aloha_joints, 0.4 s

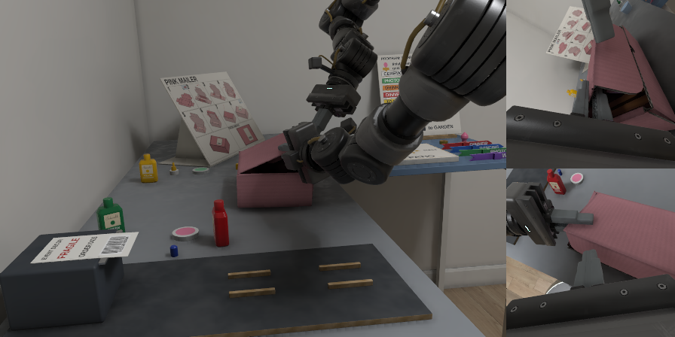R joints 46 43 -106 122 7 -54 65, 404 -118 139, 53 41 -74, 61 -79 0, 0. L joints 36 18 -100 75 24 12 -27, 466 -73 114, 40 -91 -14, -32 0 -95, 8. Torso joints 924. Base. Camera 500 821 305, 4 -97 -25, -100 -3 -5
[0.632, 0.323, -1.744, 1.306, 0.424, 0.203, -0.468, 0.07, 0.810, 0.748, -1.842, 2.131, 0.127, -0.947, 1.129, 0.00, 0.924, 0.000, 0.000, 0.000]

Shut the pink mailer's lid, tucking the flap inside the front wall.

[0.616, 0.310, -1.746, 1.269, 0.432, 0.222, -0.479, 0.00, 0.901, 0.791, -1.830, 2.017, -0.025, -0.776, 1.273, 0.00, 0.923, 0.000, 0.000, 0.000]
